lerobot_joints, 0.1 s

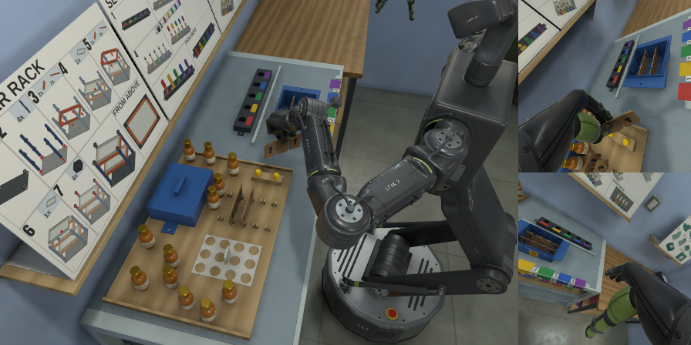R joints 47 100 -1 124 103 -92 33, 313 -372 1168, 0 0 -100, 100 0 0, 96, tips 15 -12 123, 21 106 124, 4 106 125, -13 107 122, -28 104 102. L joints 93 69 -84 126 75 -61 33, 439 204 1003, 6 -3 -100, -88 48 -7, 0, tips 15 -38 124, 24 -51 126, 6 -54 125, -10 -42 58, -22 -41 53. Torso joints 388. Base. Camera 112 956 1778, 32 -58 -75, -88 -48 0
{"right_j1.pos": 47.1, "right_j2.pos": 99.9, "right_j3.pos": -0.9, "right_j4.pos": 124.1, "right_j5.pos": 103.2, "right_j6.pos": -92.1, "right_j7.pos": 33.4, "right_grip.pos": 100, "right_thumb_x.pos": 14.9, "right_thumb_y.pos": -12.0, "right_thumb_z.pos": 123.1, "right_index_x.pos": 21.1, "right_index_y.pos": 105.6, "right_index_z.pos": 124.2, "right_middle_x.pos": 4.0, "right_middle_y.pos": 106.3, "right_middle_z.pos": 125.3, "right_ring_x.pos": -12.5, "right_ring_y.pos": 106.7, "right_ring_z.pos": 121.6, "right_little_x.pos": -28.1, "right_little_y.pos": 104.4, "right_little_z.pos": 102.2, "left_j1.pos": 93.4, "left_j2.pos": 69.4, "left_j3.pos": -84.2, "left_j4.pos": 126.5, "left_j5.pos": 75.0, "left_j6.pos": -60.9, "left_j7.pos": 33.3, "left_grip.pos": 0, "left_thumb_x.pos": 14.9, "left_thumb_y.pos": -38.1, "left_thumb_z.pos": 124.4, "left_index_x.pos": 24.1, "left_index_y.pos": -51.5, "left_index_z.pos": 125.9, "left_middle_x.pos": 6.1, "left_middle_y.pos": -53.6, "left_middle_z.pos": 125.0, "left_ring_x.pos": -10.4, "left_ring_y.pos": -41.8, "left_ring_z.pos": 58.3, "left_little_x.pos": -21.8, "left_little_y.pos": -40.7, "left_little_z.pos": 53.2, "t1.pos": 388.0, "forward.pos": 0.0, "left.pos": 0.0, "turn_left.pos": 0.0}

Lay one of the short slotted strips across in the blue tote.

{"right_j1.pos": 47.7, "right_j2.pos": 99.7, "right_j3.pos": -1.7, "right_j4.pos": 124.2, "right_j5.pos": 103.1, "right_j6.pos": -92.2, "right_j7.pos": 33.4, "right_grip.pos": 100, "right_thumb_x.pos": 14.9, "right_thumb_y.pos": -12.0, "right_thumb_z.pos": 123.1, "right_index_x.pos": 21.1, "right_index_y.pos": 105.6, "right_index_z.pos": 124.3, "right_middle_x.pos": 3.9, "right_middle_y.pos": 106.3, "right_middle_z.pos": 125.3, "right_ring_x.pos": -12.6, "right_ring_y.pos": 106.7, "right_ring_z.pos": 121.6, "right_little_x.pos": -28.2, "right_little_y.pos": 104.3, "right_little_z.pos": 102.2, "left_j1.pos": 93.5, "left_j2.pos": 59.7, "left_j3.pos": -85.1, "left_j4.pos": 121.5, "left_j5.pos": 77.5, "left_j6.pos": -58.7, "left_j7.pos": 28.2, "left_grip.pos": 0, "left_thumb_x.pos": 15.9, "left_thumb_y.pos": -44.3, "left_thumb_z.pos": 122.5, "left_index_x.pos": 23.1, "left_index_y.pos": -47.7, "left_index_z.pos": 124.6, "left_middle_x.pos": 5.9, "left_middle_y.pos": -51.0, "left_middle_z.pos": 123.8, "left_ring_x.pos": -10.5, "left_ring_y.pos": -42.0, "left_ring_z.pos": 58.0, "left_little_x.pos": -21.4, "left_little_y.pos": -40.7, "left_little_z.pos": 53.6, "t1.pos": 388.8, "forward.pos": 0.0, "left.pos": 0.1, "turn_left.pos": 0.0}
